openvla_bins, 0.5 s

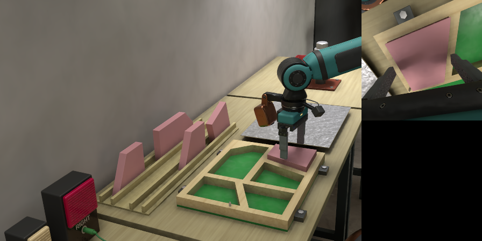R 333 79 1370, 7 93 35, -59 32 -74, 110. Base. Camera 646, -6 -93 -36

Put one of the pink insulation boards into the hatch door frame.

128 128 128 128 128 128 176 128 128 128
